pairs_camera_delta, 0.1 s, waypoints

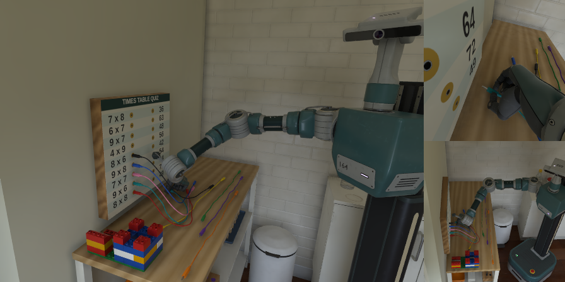R -183 222 1073, -42 80 43, 48 -20 85, 0, tips 18 35 106, 19 56 108, 6 43 69, -10 41 62, -21 40 56. Base. Camera 511, 5 -96 -26

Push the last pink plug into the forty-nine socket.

position x=+6 y=+1 z=+23 rotation rx=-0.5 ry=-1.2 rz=-1.3 grip=+1 thumb thumb_x=+1 thumb_y=+8 thumb_z=-3 index index_x=+2 index_y=-8 index_z=-5 middle middle_x=+0 middle_y=+1 middle_z=-2 ring ring_x=+0 ring_y=+1 ring_z=-2 little little_x=+0 little_y=+0 little_z=-2 | base forward=+0 left=+0 turn_left=+0.0
